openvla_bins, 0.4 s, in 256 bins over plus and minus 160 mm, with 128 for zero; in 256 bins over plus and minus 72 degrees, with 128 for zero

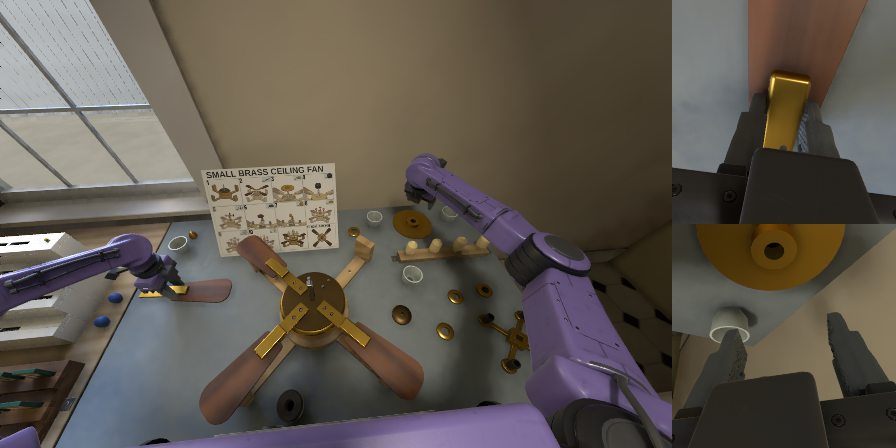R 305 -84 808, 31 31 90, -77 -47 42, 69. L -500 203 697, 0 67 74, 3 74 -67, 30. Base. Camera 675, 0 -67 -75

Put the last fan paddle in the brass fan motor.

128 128 128 128 128 128 187 132 113 112 128 128 128 53 128 128 128
